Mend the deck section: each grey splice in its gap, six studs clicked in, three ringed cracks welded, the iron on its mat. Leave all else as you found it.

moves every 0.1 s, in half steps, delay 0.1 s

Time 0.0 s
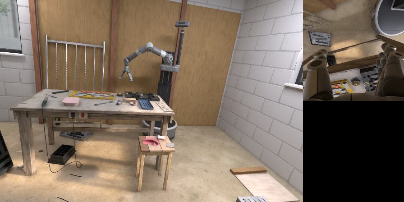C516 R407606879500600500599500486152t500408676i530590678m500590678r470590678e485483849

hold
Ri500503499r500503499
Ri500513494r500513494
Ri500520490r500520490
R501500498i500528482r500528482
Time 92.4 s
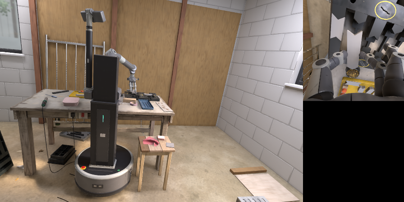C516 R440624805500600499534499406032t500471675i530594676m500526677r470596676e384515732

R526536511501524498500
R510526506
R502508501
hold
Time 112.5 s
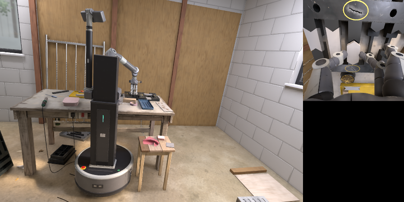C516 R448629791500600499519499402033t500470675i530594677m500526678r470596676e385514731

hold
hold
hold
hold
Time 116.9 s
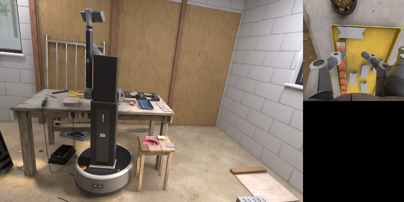C516 R366624771500600500518500402047t500464676i530624657m500534678r470625657e343502693

R398498475
R398500475
R401500474
R401500474
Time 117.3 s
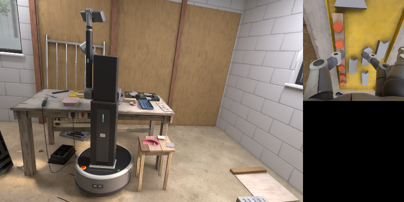C516 R344624766501600500518500402047t500464676i530624657m500534678r470625657e334504683

R401502474
R404506477
R431526483
R461542490501502503500
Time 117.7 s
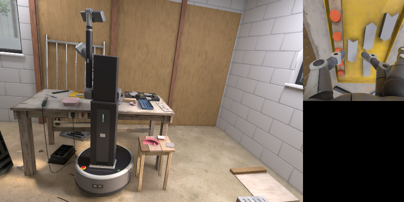C516 R322625761501600500518500402047t500464676i530624657m500534678r470625657e328509675

R486532496
hold
hold
R502498501500500500500
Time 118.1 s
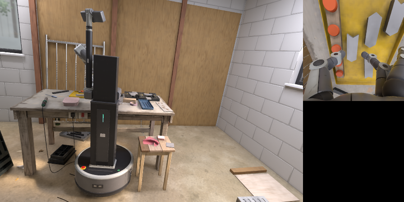C516 R319630760500600500517500401047t500464676i530624657m500534678r470625657e325512674

hold
hold
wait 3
R501516491
R503532483
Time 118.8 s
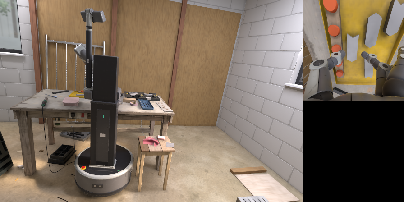C516 R319630760500600500517500401047t500464676i530624657m500534678r470625657e325512674

R503530488
R501518494
R502508489
R503502480
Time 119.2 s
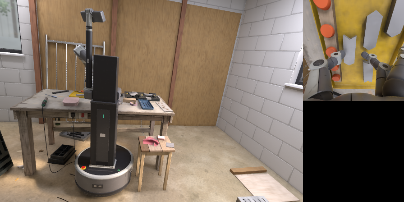C516 R320636758500600500517500401047t500464676i530624657m500534678r470625657e324514674

R503502476
R504500479
R503496488
R501492498
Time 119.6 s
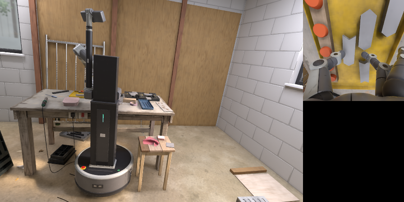C516 R320636754500600500517500401048t500463676i530624657m500534678r470625657e324513671

R500494516
R497500528
R496512521
R499520506t500504500m500495500
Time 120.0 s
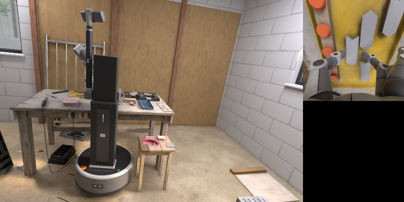C516 R320635756500600500517500401048t500463676i530624657m500534678r470625657e324513673

R500518500t500505500m500494500
R500512500
Rt500505500m500494500
Rt500505500
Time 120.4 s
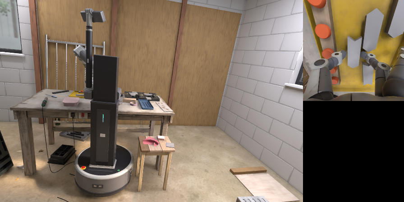C516 R320639757500600500517500401039t500467676i530624657m500530678r470625657e323516674

Rt500501500m500498499
Rt500506498i500497503m500489496r500498502
R500494500t500512496i500493506m500480492r500494505
R502462501t500514495i500493506m500478492r500491508
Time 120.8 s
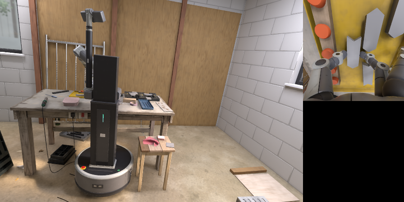C516 R320639757500600500517500401035t500469676i530624657m500527678r470625657e323516674

R509430501500498500500t500514496i500492506m500478493r500491507
R535428505500484500500t500515496i500492506m500477493r500492506
R564450511500468500500i500492506m500477492r500492506
R588474517498458499500t500514496i500492505r500492505
